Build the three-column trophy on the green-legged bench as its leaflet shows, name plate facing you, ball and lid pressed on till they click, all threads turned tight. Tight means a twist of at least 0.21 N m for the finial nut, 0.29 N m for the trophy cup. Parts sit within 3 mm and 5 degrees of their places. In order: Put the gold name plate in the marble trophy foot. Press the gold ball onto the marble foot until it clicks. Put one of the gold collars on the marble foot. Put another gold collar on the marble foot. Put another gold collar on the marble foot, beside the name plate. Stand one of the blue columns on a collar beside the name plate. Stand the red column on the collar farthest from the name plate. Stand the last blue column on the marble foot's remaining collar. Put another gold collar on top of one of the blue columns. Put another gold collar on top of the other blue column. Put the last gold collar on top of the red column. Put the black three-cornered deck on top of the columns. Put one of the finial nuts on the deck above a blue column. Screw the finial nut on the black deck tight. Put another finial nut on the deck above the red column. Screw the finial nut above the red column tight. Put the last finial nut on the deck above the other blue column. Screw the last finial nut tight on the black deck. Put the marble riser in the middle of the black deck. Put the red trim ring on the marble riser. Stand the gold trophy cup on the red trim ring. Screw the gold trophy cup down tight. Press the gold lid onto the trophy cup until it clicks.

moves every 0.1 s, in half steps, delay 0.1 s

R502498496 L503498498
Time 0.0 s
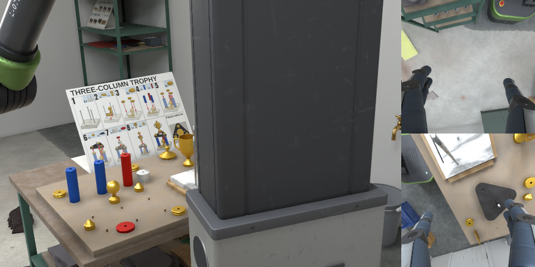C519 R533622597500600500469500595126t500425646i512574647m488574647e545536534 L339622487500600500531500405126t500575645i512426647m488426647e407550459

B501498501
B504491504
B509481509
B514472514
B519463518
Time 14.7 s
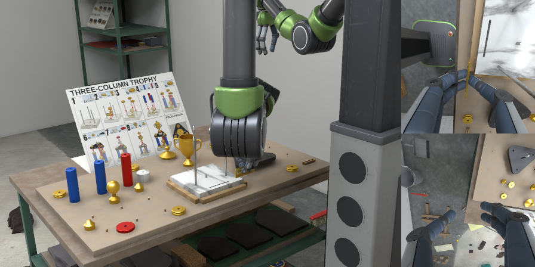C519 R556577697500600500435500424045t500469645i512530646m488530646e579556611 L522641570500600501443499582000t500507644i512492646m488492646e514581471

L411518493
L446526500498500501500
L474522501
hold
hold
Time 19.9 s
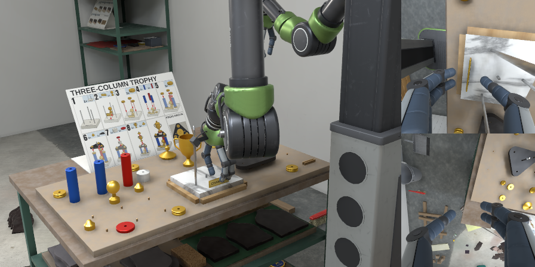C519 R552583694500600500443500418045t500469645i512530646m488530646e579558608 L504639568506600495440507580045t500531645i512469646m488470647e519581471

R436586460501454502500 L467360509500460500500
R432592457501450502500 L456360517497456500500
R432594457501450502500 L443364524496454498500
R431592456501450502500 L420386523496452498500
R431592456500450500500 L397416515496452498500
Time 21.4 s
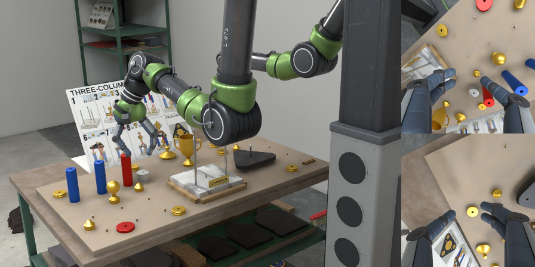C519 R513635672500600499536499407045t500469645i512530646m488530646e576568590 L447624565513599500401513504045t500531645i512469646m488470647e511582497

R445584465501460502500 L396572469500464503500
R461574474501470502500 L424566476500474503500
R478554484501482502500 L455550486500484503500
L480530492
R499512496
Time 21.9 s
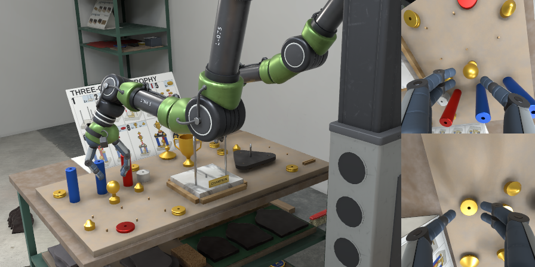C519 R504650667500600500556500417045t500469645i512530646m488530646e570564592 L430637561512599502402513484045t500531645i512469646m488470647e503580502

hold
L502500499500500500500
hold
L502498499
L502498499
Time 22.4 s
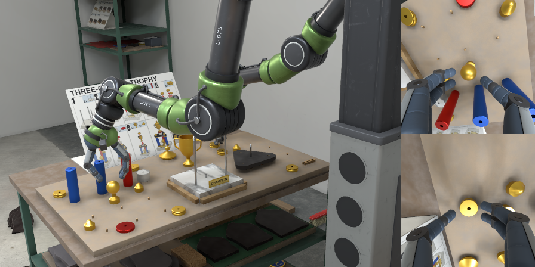C519 R504651666500600500557500418045t500469645i512530646m488530646e569564593 L430638561512599502402512483045t500531645i512469646m488470647e503580502

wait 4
R503498500
L503498500
R503498500
R504498499
hold
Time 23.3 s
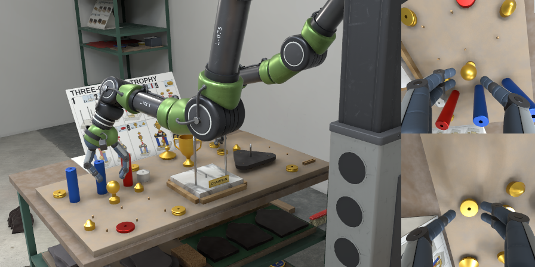C519 R504651667500600500557500418045t500469645i512530646m488530646e569564593 L430638561512599502402512483045t500531645i512469646m488470647e503580502

hold
hold
L502514499
L502530499
L502542499
L502542499
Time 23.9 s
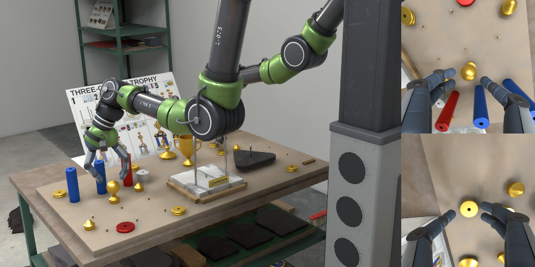C519 R504651667500600500557500418045t500469645i512530646m488530646e569564593 L430640561512599502402512483045t500531645i512469646m488470647e503580502

L502532499
R502498499
hold
hold
hold
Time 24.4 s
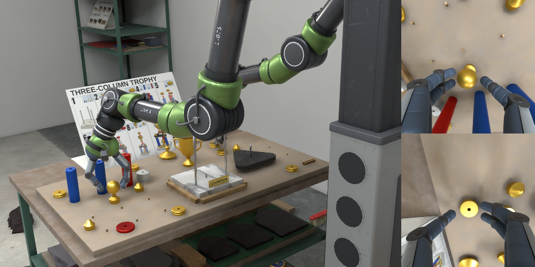C519 R504651667500600500557500418045t500469645i512530646m488530646e569564593 L430646561512599502402512483045t500531645i512469646m488470647e503580503

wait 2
Lt500495500i500505500m500505500
hold
Lt500495500m500505500
Lt500495500i500505500m500505500
Lt500495500i500505500m500505500
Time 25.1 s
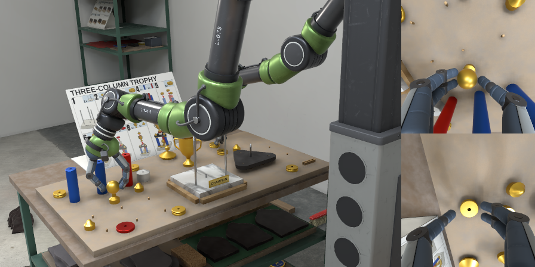C519 R504651667500600500557500418045t500469645i512530646m488530646e569564593 L430646561512599502402512483033t500525645i512475647m488475647e503580503

Lt500501500i500501500m500501500
Lt500493498i500505499m500505499
Lt500484494i500511496m500511496
Lt500478491i500516494m500516494
Lt500480492i500516495
L504490499i500517495m500517495
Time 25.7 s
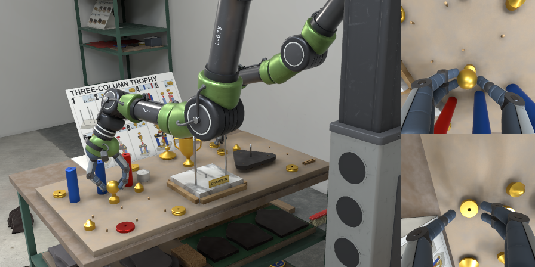C519 R504651667500600500557500418045t500469645i512530646m488530646e569564593 L430646561512599502402512483030t500523644i512476646m488477646e503580503

L507474500
L529462509
L560458521
L595462535
L618466544
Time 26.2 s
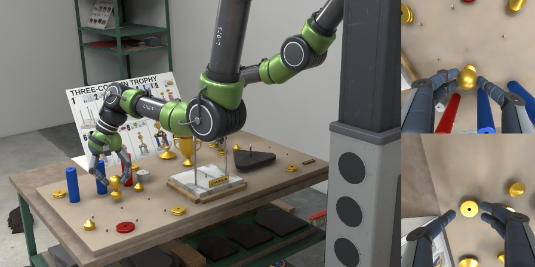C519 R504651667500600500557500418045t500469645i512530646m488530646e569564593 L433641562512599502402512483029t500522644i512476646m488477646e504580502

L631468549500498500500
L637472550
L638472551
L638474551
L638474548
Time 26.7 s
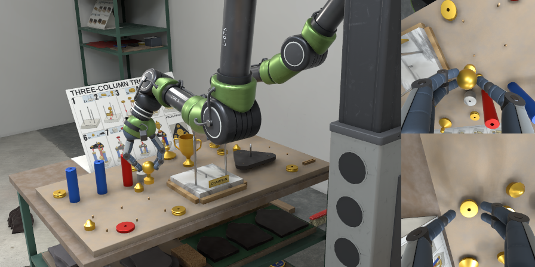C519 R504651667500600500557500418045t500469645i512530646m488530646e569564593 L457636571511599502402511483029t500522644i512476646m488477646e512582498

L640476544
L640478537
L638482531
L619496525500502497500
L589516517
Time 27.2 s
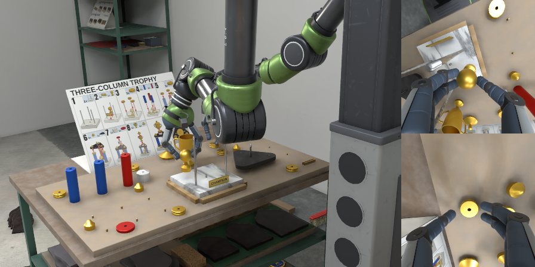C519 R504651667500600500557500418045t500469645i512530646m488530646e569564593 L484631579511599502402511482029t500522644i512476646m488477646e515582497

L554526510
L527522503
hold
hold
hold
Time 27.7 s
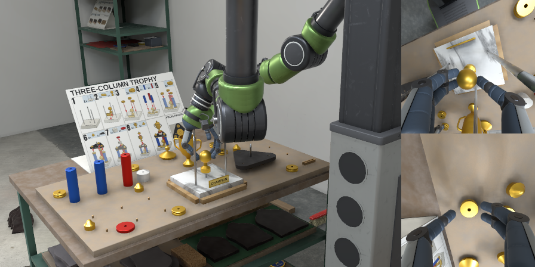C519 R504651667500600500557500418045t500469645i512530646m488530646e569563593 L495634582512599502402512483029t500522644i512476646m488477646e516582498

hold
L502498499
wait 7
R500500497
R500504497 L500500497502500499500
R500510497 L500502497
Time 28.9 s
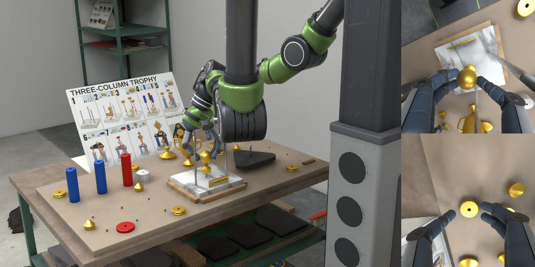C519 R504652667500600500557500418045t500469645i512530646m488530646e569564593 L496634582512599502402512483029t500522644i512476646m488477646e516582498

R502512499 L500504497
R502514499 L499504498500500497500
R502512499 L499504498t500482494m500518494
R502512496 L499504498500500497500
L500508497
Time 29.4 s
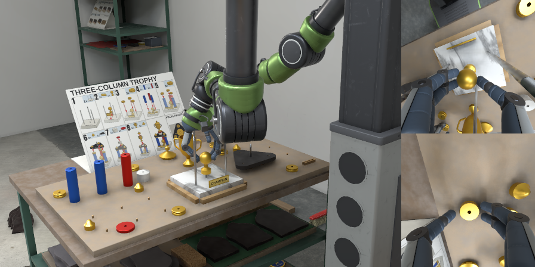C519 R504654667500600500557500418045t500469645i512530646m488530646e568562594 L495635582514599502402514483029t500523644i512476646m488477646e516582497

L500512497502500499500
L500514497
R502498499 L500514497
L500514497
L502514499
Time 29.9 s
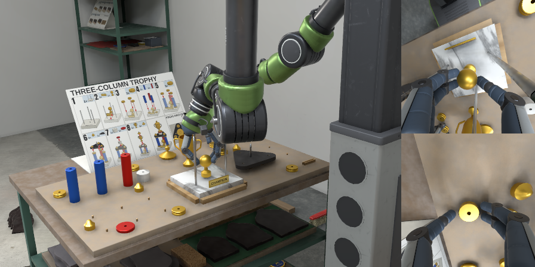C519 R504655667500600500557500418045t500469645i512530646m488530646e568562595 L495638581514599503402515483029t500523644i512476646m488477646e516582497

L502516499
L502514499
L500518497
L500520497
L500520497
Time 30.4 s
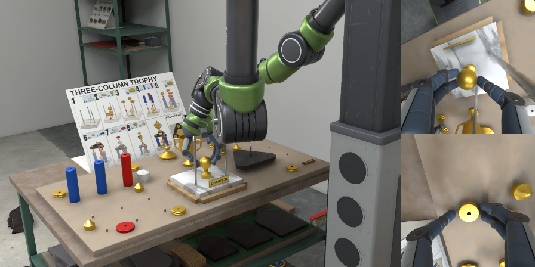C519 R504655667500600500557500418045t500469645i512530646m488530646e567561595 L495639582514599503402514483029t500523644i512476646m488477646e516582497

L500516497t500480493i500516495m500516495
L500512497
L500506497
L502500496
L502500496
hold
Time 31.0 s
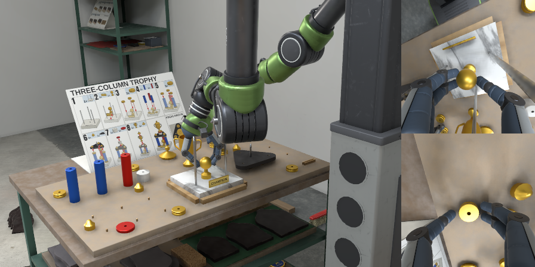C519 R504655667500600500557500418045t500469645i512530646m488530646e567561595 L495639582514599503402515483029t500522644i512475646m488476646e516582497

L502500499
hold
hold
Rt500504500i500496500m500496500 Lt500485495i500513497m500513497
Rt500505500i500495500m500495500 Lt500495499i500504499m500504499
Rt500505500i500495500m500495500 Lt500501500i500499500m500499500
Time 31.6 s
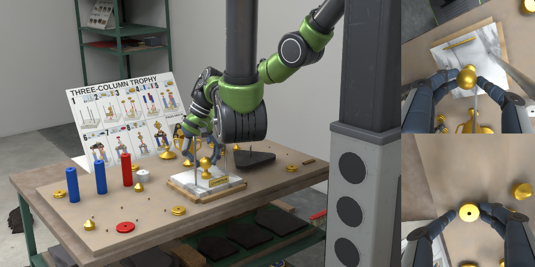C519 R504655667500600500557500418042t500470645i512529647m488529646e567562595 L495639582514599503402515483030t500522644i512475646m488476646e516582497

Rt500505500i500495500m500495500 Lt500502500i500498500m500498500
Rt500505500i500495500m500495500 Lt500503500i500497500m500497500
Rt500505500i500495500m500495500 Lt500504500i500496500m500496500
Rt500502500i500499500m500499500 Lt500506501i500496500m500496500
Rt500507498i500495499m500495499 Li500498500
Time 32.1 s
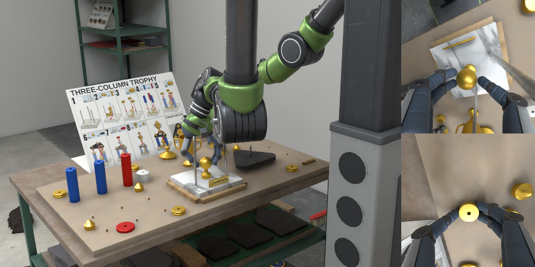C519 R504655667500600500557500418032t500475646i512524647m488524647e567562595 L495639582514599503402515483039t500527644i512471646m488472647e516582497

Rt500512496i500492497m500492497
Rt500513495i500490497m500490497
Rt500514496i500489497m500489497 L500496497t500501500
Rt500513496 L499478498
L493456507500504500500
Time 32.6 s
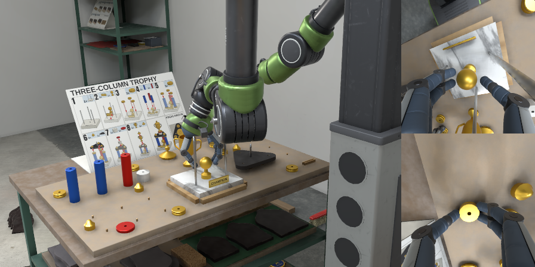C519 R504655667500600500557500418029t500477645i512523646m488523646e568562595 L495639582514599503402515483044t500531645i512470646m488470647e516582497

L479438532498514501500
R500496497 L464434563497524502500
R501482494500498500500 L456450593496534505500
R502464489 L455470612496542508500
R506444461500496500500 L447496607498546511500
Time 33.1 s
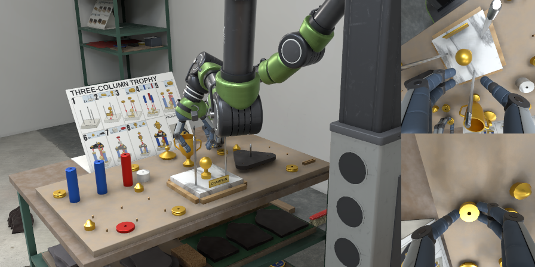C519 R504654666500600500557500418029t500477645i512523647m488523647e568562595 L490629591513599500401513496045t500531645i512470646m488470647e515581505

R510430429500496500500 L432512591500548510500
R514422396500494500500 L416526565503548508500
R514418379500492500500 L402532546505548506500
R515418371499492498500 L394538534505548506500
R514420369499492498500 L390540532506548508500
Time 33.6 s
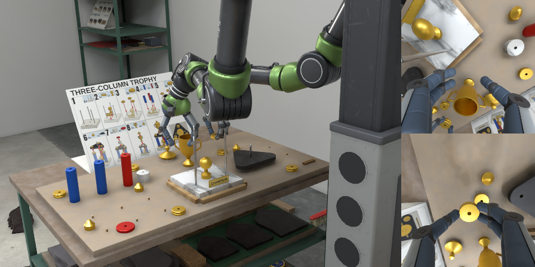C519 R506641652499600501560501420029t500477645i512523647m488523647e578573580 L476632607508600496404508527045t500531645i512470646m488470647e510576520

R514420369497492500500 L390542532507548507500
R515422371497492500500 L390544532506548505500
R517420370497492500500 L390544532506548505500
R517422370499492498500 L391544529506548505500
R516422368499492498500 L394544527506546505500
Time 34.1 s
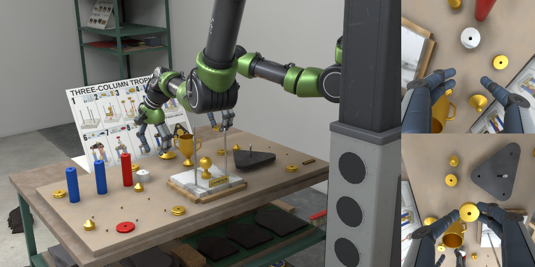C519 R508626627499600500564500423029t500477645i512523647m488523647e589580565 L454641614503600497418505557045t500531645i512470646m488470647e502573527

R516422368499492498500 L400544525506544505500
R516424368499492498500 L421544520508536504500
R515426366499492498500 L443542514505526504500
R512436366499492498500 L470532507
R508452371497492500500
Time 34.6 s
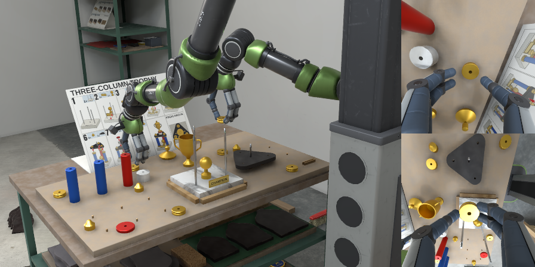C519 R510611602500600501568500427029t500477645i512523647m488523647e598582556 L437650619500600499435501576045t500531645i512470646m488470647e491565535

R505482393497494500500 L497506500503502500500
R504508423
R503516456500498500500
R502514479
hold
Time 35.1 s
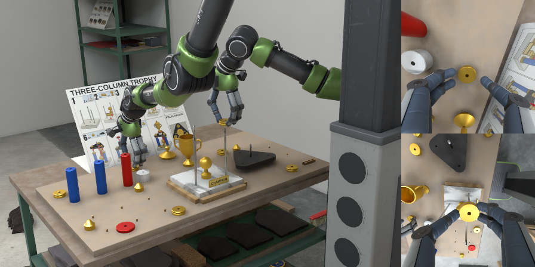C519 R511609585500600500570500429029t500477645i512523647m488523647e602582553 L436651620500600500436500577045t500531645i512470646m488470647e489564537

hold
hold
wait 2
L502500499
R500500500499500498500 L502506499
R500502500 L502510499
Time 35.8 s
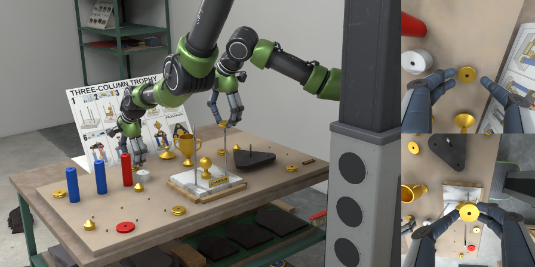C519 R511609584500600500570500429029t500477645i512523647m488523647e603582553 L436651620500600500436500577045t500531645i512470646m488470647e489564537

R499502498 L502512499
R499504498497500500500 L502512499
L502512499
R500504500 L503512498
R502508499
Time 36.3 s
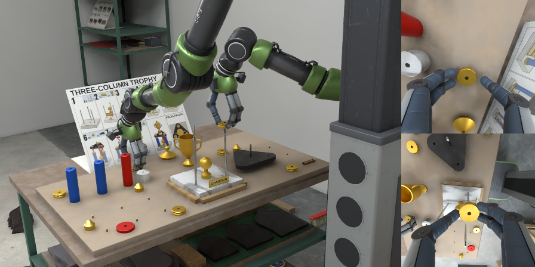C519 R510610584501600499570499429029t500477645i512523647m488523647e602582553 L436654620500600500436500577045t500531645i512470646m488470647e488562538

R502512499
R502514499
L502498499
hold
hold
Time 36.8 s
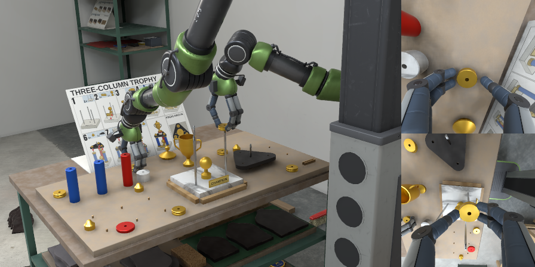C519 R510612585501600498570498429029t500477645i512523647m488523647e603582553 L436655620500600500436500577045t500531645i512470646m488470647e488562539

hold
R502510499495500504500
R504520499490500510500
R506536501483500517500
R506544501478500524500
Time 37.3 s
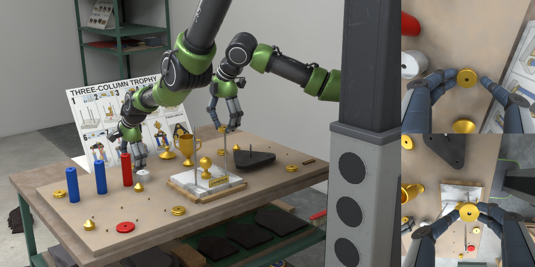C519 R510614584498600496571498429029t500477645i512523647m488523647e603582553 L436655620500600500436500577045t500531645i512470646m488470647e488562539

R507552503475500528500
R507554503472502530500
R507562503472502530500
R506572501475502528500
R503590500482502520500
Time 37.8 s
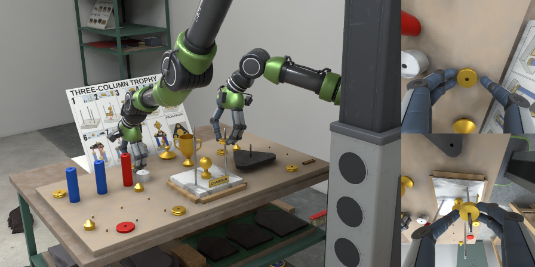C519 R511624585481596479571499429029t500477645i512523646m488523647e612582550 L436655620500600500436500577045t500531645i512470646m488470647e488562539

R504604499
R502610499500500503500
R502604496506500498500t500511497m500488496
R501578494511500492500
R499548496512500489500
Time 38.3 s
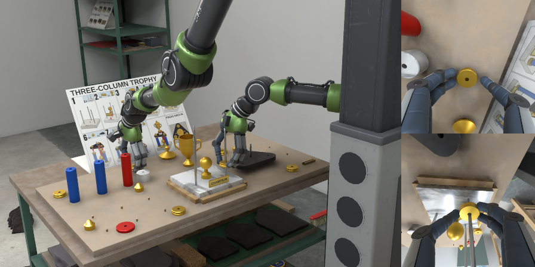C519 R511643585475594475570499429029t500477645i512523646m488523647e615582548 L436655620500600500436500577045t500531645i512470646m488470647e487562539

R499524496510500490500
hold
hold
R502500499
hold
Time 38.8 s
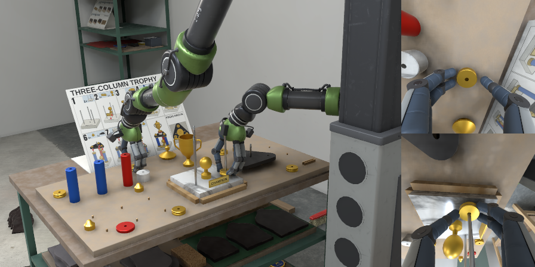C519 R511647585480596480570500429030t500477645i512523646m488523646e613582549 L436655620500600500436500577045t500531645i512470646m488470647e487562539

hold
Rt500509498i500492498m500492498 Lt500496500i500504500m500504500
Rt500503499i500497499m500497499 Lt500495500i500505500m500505500
Rt500499500i500501500m500501500 Lm500505500
Rt500498500i500502500m500502500 Lt500495500i500505500m500505500
Rt500497500i500503500m500503500 Lt500495500i500504500m500505500
